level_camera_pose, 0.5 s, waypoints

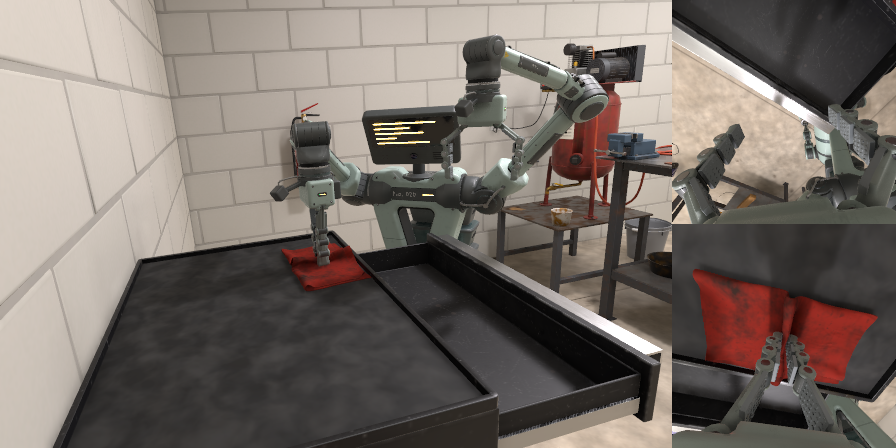R -52 311 850, 0 100 0, -32 0 95, 8. L 282 181 883, 0 100 0, -87 0 49, 116. Camera 1291, -2 28 96, 100 7 0
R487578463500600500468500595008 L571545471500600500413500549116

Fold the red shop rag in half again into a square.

R487573462501600498468503595005 L570545471
